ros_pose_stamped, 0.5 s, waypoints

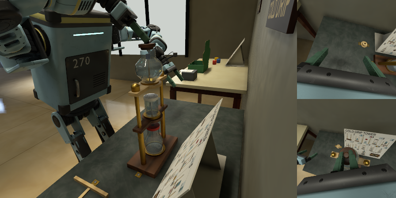R 455 -50 492, 58 25 -78, 42 -91 2, 16. L 427 323 225, 65 -1 -76, -1 -100 0, 110. Base. Camera 760 -548 519, -49 78 -39, 86 50 -7
right_pose: {position: {x: 0.4554, y: -0.0498, z: 0.4916}, orientation: {x: -0.919, y: -0.207, z: -0.329, w: 0.063}}
right_gripper: {position: 0.0157}
left_pose: {position: {x: 0.4275, y: 0.3232, z: 0.2248}, orientation: {x: 0.938, y: -0.006, z: 0.346, w: 0.002}}
left_gripper: {position: 0.1100}
base: {forward: 0.0000, left: 0.0000, turn_left: 0.000}

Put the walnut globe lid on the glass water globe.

right_pose: {position: {x: 0.4555, y: -0.0499, z: 0.4839}, orientation: {x: -0.919, y: -0.207, z: -0.329, w: 0.063}}
right_gripper: {position: 0.0000}
